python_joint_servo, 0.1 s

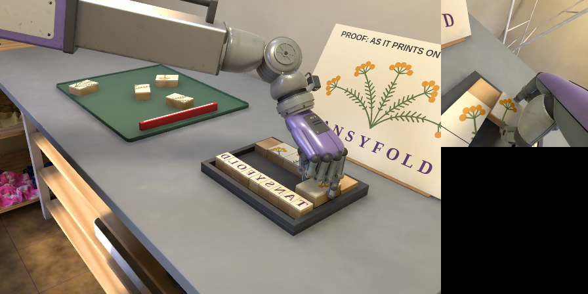R joints 33 78 208 -35 -60 69, 629 -479 44, 0 0 -100, 2 -100 0, 20, tips 15 19 122, 15 75 123, 7 33 70, -8 28 65, -17 31 56. Torso joints 710. Base. Camera 99 -868 443, 55 70 -46, 79 -61 2
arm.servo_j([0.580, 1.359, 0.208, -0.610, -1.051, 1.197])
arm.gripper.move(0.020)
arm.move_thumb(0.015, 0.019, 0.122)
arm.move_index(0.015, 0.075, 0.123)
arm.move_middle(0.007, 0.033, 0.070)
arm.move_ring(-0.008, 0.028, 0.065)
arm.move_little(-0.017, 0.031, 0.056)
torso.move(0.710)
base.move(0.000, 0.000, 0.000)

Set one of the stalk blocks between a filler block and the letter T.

arm.servo_j([0.582, 1.351, 0.210, -0.612, -1.043, 1.200])
arm.gripper.move(0.005)
arm.move_thumb(0.017, 0.035, 0.119)
arm.move_index(0.016, 0.060, 0.121)
arm.move_ring(-0.008, 0.028, 0.063)
arm.move_little(-0.016, 0.030, 0.057)
